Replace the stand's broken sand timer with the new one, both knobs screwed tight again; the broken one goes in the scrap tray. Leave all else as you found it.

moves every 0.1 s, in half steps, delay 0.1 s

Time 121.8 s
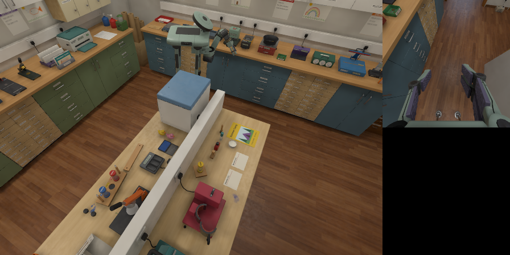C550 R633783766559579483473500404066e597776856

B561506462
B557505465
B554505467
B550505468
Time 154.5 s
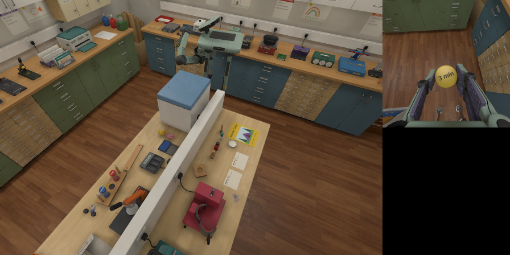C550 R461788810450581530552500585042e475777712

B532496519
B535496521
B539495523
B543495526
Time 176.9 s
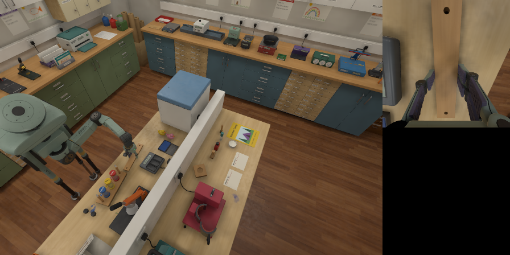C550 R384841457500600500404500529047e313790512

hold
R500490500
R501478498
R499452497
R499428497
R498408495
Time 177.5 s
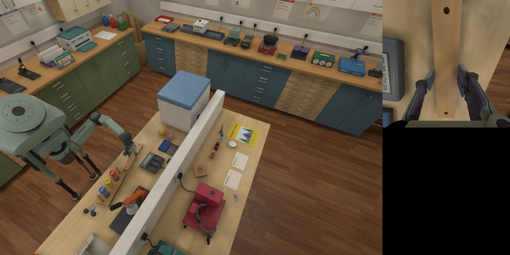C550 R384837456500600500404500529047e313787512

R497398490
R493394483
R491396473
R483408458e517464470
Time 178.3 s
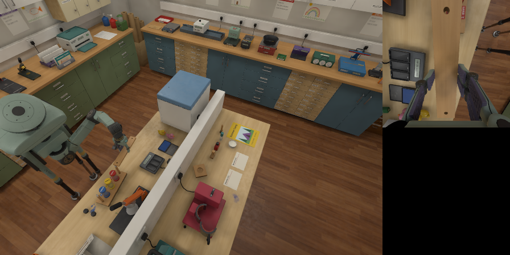C550 R379799443500600500404500529047e318772501

R461496403e528484463
R458500398e526480458
R458500398e534488453
R458500398e538492448
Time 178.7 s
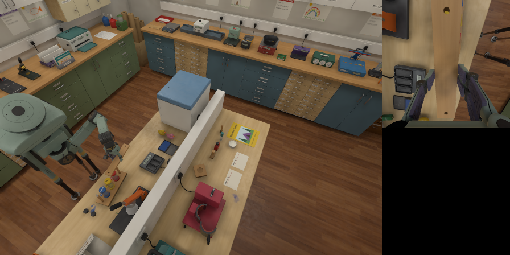C550 R370798423500600501404500529047e324768493

R458500398
R460504405
R464510412
R473520435
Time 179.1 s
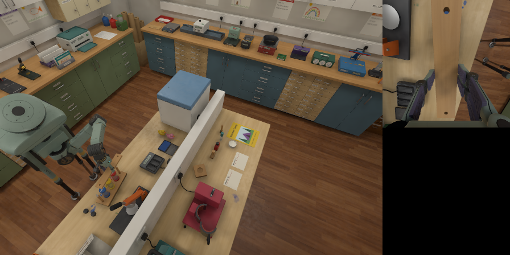C550 R362798401500600501404500529047e332765481

R482526455e522512474
R490520480e523526489
R498514495e518528496
R500506500e511518500
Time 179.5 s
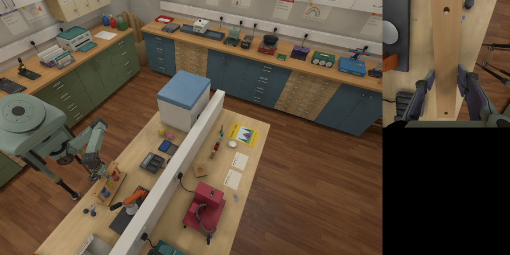C550 R357802391500600500404500529047e336767475

R500502500
hold
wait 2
R502498501
R501502503
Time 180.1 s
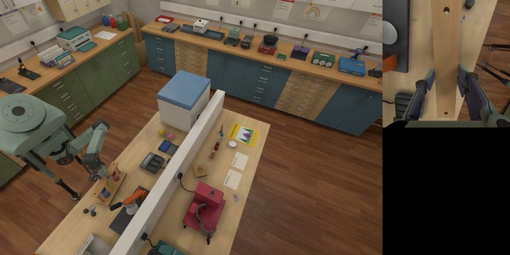C550 R357803391500600500404500529047e338769475

R501506503
R500510500
R500510500
R500510500
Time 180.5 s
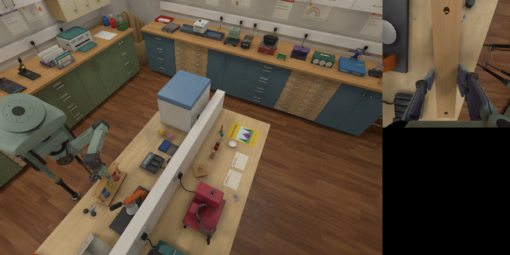C550 R357805391500600500404500529047e338770475

R500510500
R500510500
R500510500
R500510500
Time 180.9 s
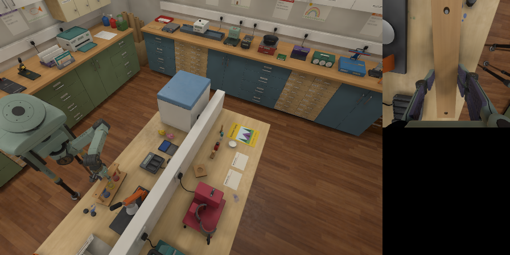C550 R357807391500600500404500529047e338771476

R500510500
R500510500
R500510500
R500510500
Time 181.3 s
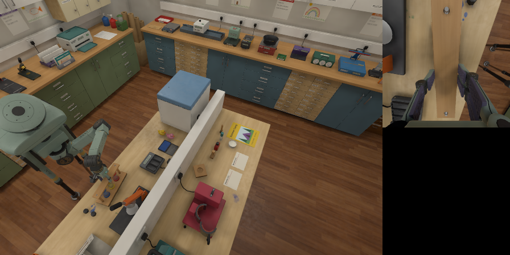C550 R357809391500600500404500529047e338772476

R500510500
R500508500
hold
R500500500
hold
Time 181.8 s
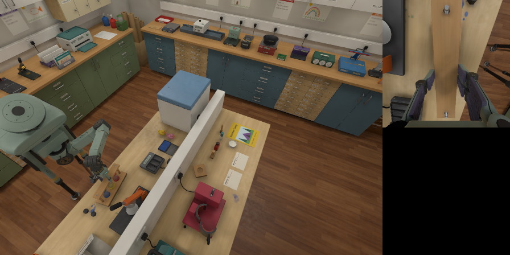C550 R357810391500600500404500529047e339772476

hold
hold
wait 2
R500500500500500500513
hold
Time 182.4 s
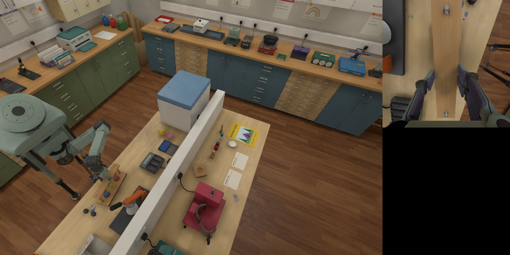C550 R357810391500600500404500529047e339772476

hold
hold
hold
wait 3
R500492500
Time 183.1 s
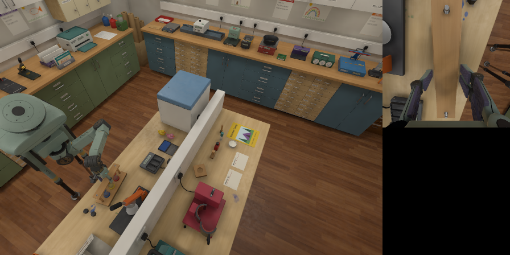C550 R357810391500600500404500529060e339772476

R500482500500498500500
R496462494500492500500
R493446485500484500482
R486440463500474500500
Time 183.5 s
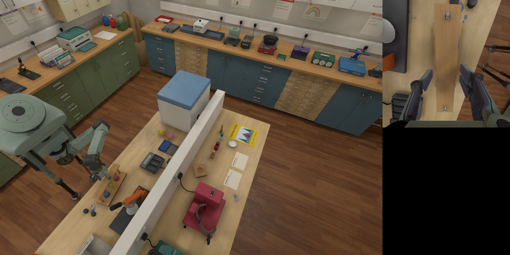C550 R357805390500600500403500525060e338770475

R476446442500466500500e504464442
R468466425500464500500e515478429
R464488417500464500500e524496423
R464506412500464500500e524502422
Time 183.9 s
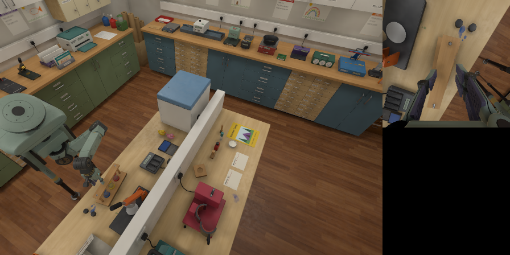C550 R352795377500600500400500502042e339763464

R464520412500464500500e524512422
R465534415500462500500e524518423
R467544422498462499500e515514435
R470558430498462499500e517524442
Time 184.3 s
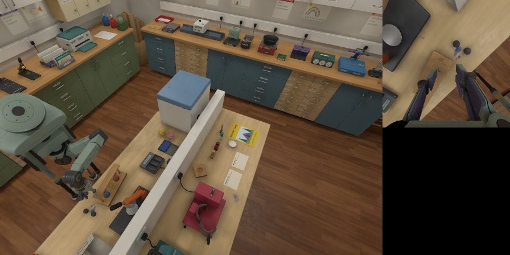C550 R344800359500600501403500475042e344765447

R473570439498464499500e521538448
R480584450498464499500e521538461
R486590463498462499500
R489590477498464499500
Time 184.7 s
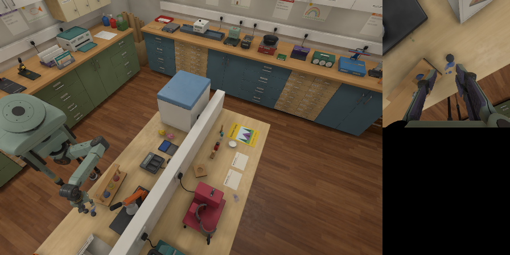C550 R339816347500600501414500450042e347771436

R492584487500468500500
R498562493500476500500
R499540497498484499500e511528500
R500518500e510526502
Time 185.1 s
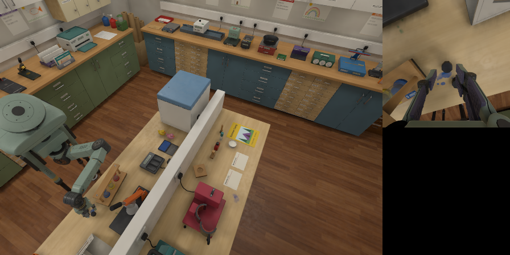C550 R338831344500600501426501433042e349775433

R500506500
hold
hold
R500506500
R500512500
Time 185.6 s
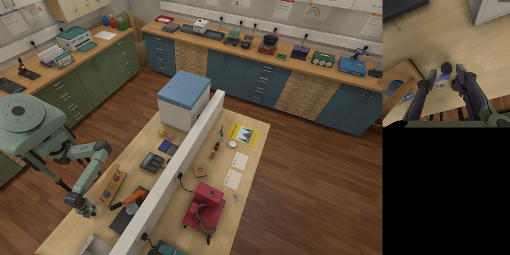C550 R338833344500600500427500432042e350778434

R498520499
R498526499
R498530499
R500526500
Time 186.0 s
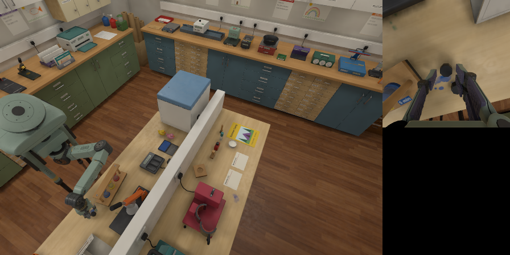C550 R337837344500600500427500432042e351780433

R500520500
R500512500
hold
hold
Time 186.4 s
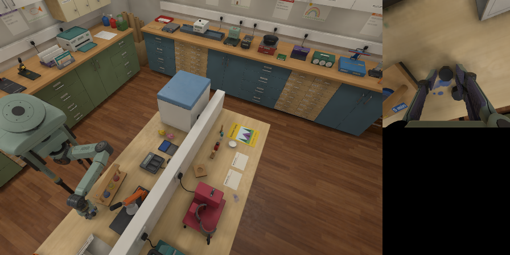C550 R337841344500600500427500432042e352782433

R500500500500500500482
hold
hold
hold
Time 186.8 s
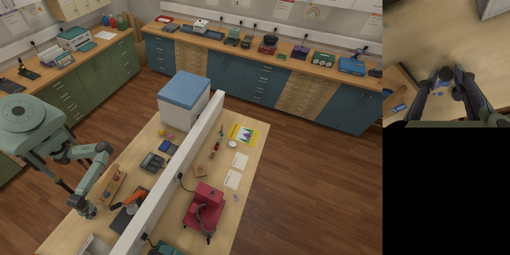C550 R337841344500600500427500432034e352782433

hold
hold
hold
R500500500500500500493
hold
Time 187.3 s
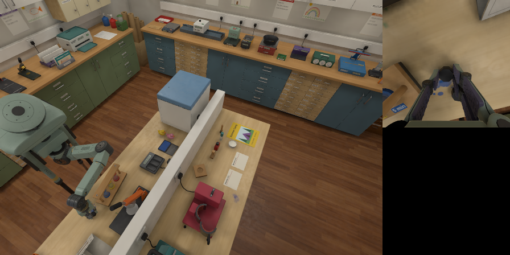C550 R337841344500600500427500432029e352782433

hold
hold
hold
R500492500500498500504
R500480500498496499500
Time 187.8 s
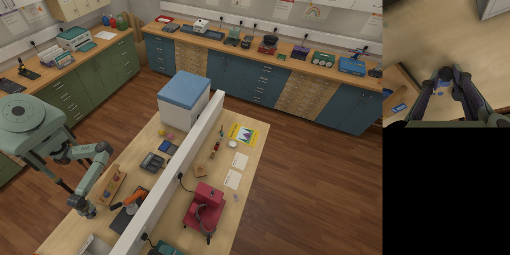C550 R337841344500600500427500432029e352782433

R501456503494490498500
R501434503491482495500
R502416505490474492500e493482519
R504404506486470491500e492482521
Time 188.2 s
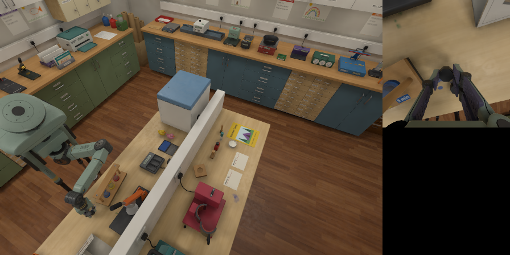C550 R338833345502600497432499426029e350777436

R508402513486468493500e487470531
R510402520486466493500e488472532
R513408535487464495500e493488536
R521420548489464496500e489484549
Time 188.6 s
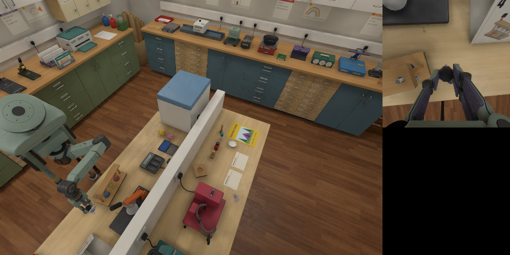C550 R339812347510599487451494413029e348773442

R529438568491464497500e482480568
R533458584494464498500e480486580
R538480595497464501500e479498586
R540494602499464502500e478506590
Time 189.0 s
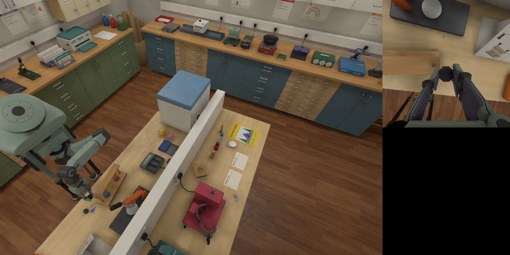C550 R344798361517597483475488404029e345770455

R539500604502464505500e476510583
R538500605504464508500e469506580
R538500601505464508500e461494573
R537500598507464511500e460492564
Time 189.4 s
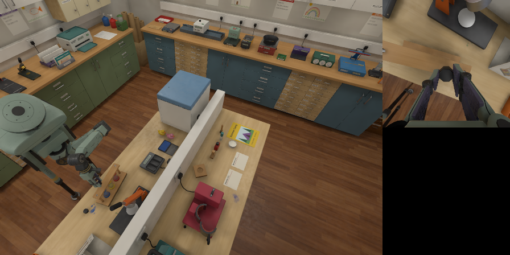C550 R353797383517598488502487401029e339771474

R537500597508464513500e468500554
R537502597507466515500
R533506591507468515500
R529510583507468517500
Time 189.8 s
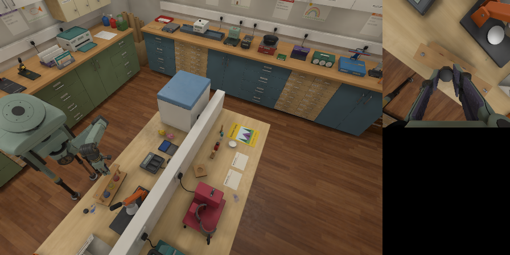C550 R360797403510599496528493404029e332771486

R522518563503474514500
R515524540503482510500
R508522520
R502514505502496501500
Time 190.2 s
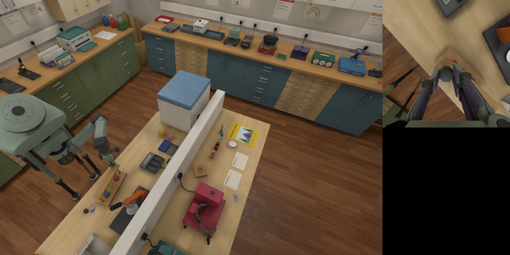C550 R365801417500600499546499411029e328774493

R500508500
hold
hold
hold
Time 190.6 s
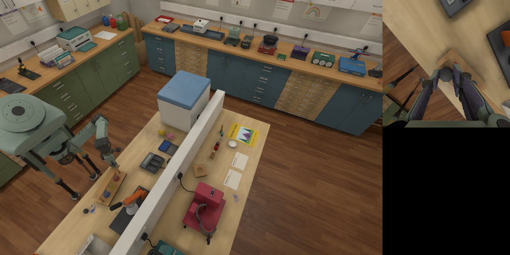C550 R365803418500600500547500412029e328774493

hold
R501500498
R501502498
R501506498
R500510500
R500510500
R499510502
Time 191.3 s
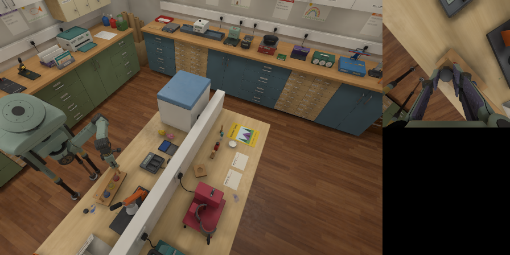C550 R365804417500600500547500412029e328775493

R500510500
R500508500
R500500500
hold
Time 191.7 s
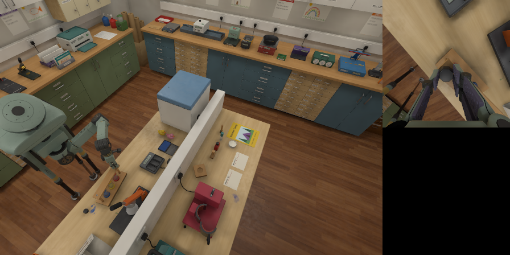C550 R365806418500600500547500412029e328775494

hold
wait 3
R500500500500546500500e498494499
R500500500500592500500e501500498
R500500500500612500500e501500498
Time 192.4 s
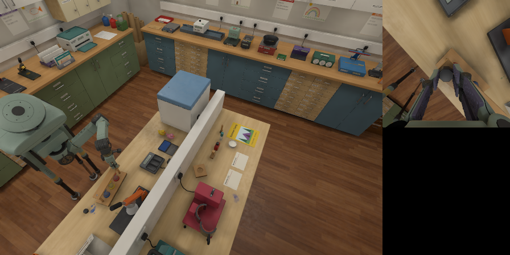C550 R365806418500600500537500407029e328775494

R500500500499612502500e501500498
R500500500500612500500e504506499
R501500498500608500500e500498500
R501500498499582502500e498494499
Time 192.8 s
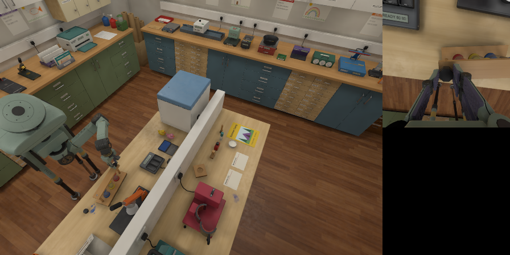C550 R365806418500600500458500409029e328776494

R501500498500556500500
R500500500500540500500
R500500500500538500500e501500498
R501500498500536500500e494488500
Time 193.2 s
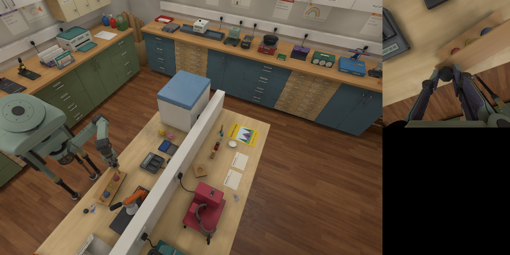C550 R365806418500600500421500438029e329776494

R501500498500542500500
R501500498500568500500e503502499
R501500498500594500500e503504499
R501500498500608500500e498498499
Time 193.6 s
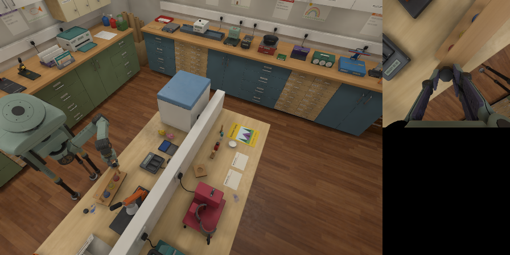C550 R365806418500600500404500471029e328776494

R501500498499612502500e496494501
R501500498500612500500e500500500
R501500498500614500500e500498500
R501500498499610502500e503502499
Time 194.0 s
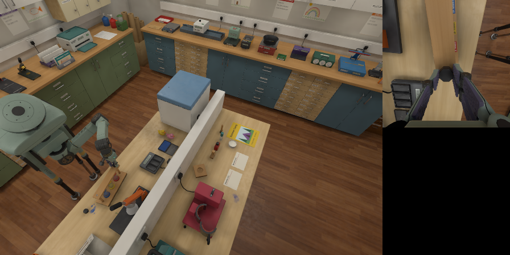C550 R365806418500600500412500548029e328775494

R501500498500610500500e500500500
R501500498500612500500e500500500
R500500500500612500500e504506499
R500500500500612500500e500500500
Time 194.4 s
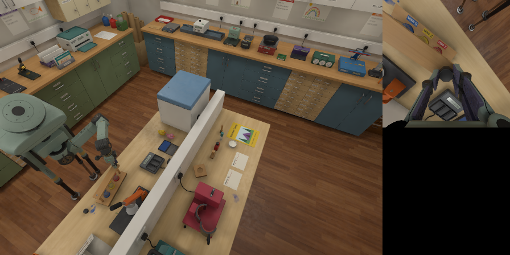C550 R366806418500600500475500597029e328775494

R500500500500612500500e505508498
R501500498500612500500e503504499
R501500498500604500500e507508498
R500500500500568500500
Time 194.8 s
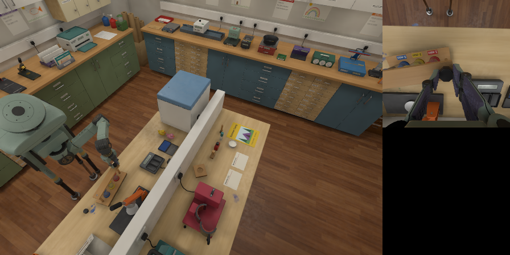C550 R366806418500600500553500585029e329777494

R500500500500526500500
hold
hold
R500500500500500500510
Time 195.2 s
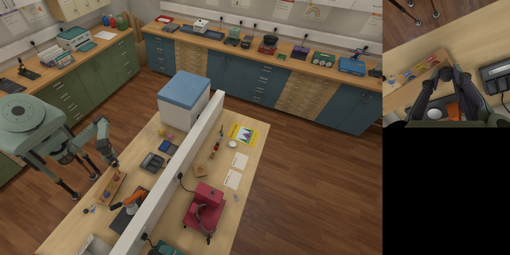C550 R365806418500600500576500565029e330778494

R500500500500500500509
hold
hold
R500500500500494500500
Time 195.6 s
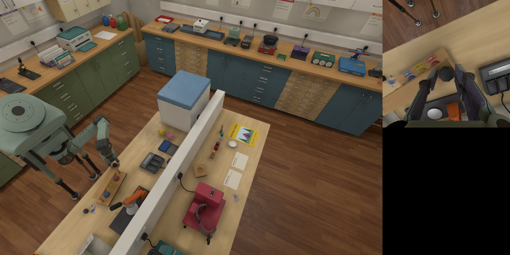C550 R365806418500600500576500565038e330778494

R500500500500456500500
R500500500500416500500
R500500500500396500500e467450503
R500500500500394500500e479466499
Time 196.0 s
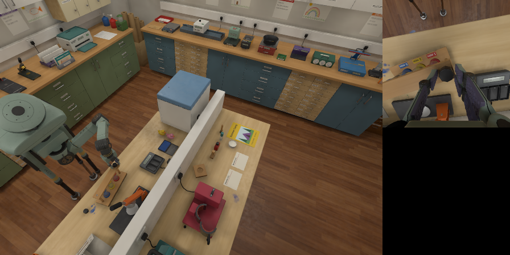C550 R366806418500600500552500585038e328775494

R500498500500392500500e487480500
R500500500500392500500e499500502
R500500500500394500500e497498501
R500500500500394500500e497500501
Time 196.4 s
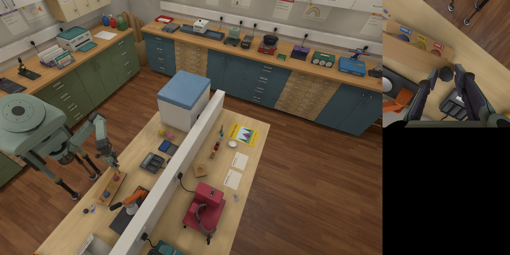C550 R366806418500600501477499597038e325770494

R500500500500392500500e500502500
R500500500500392500500e497496501
R501500498501392498500e500500500
R500500500501392498500e504508501
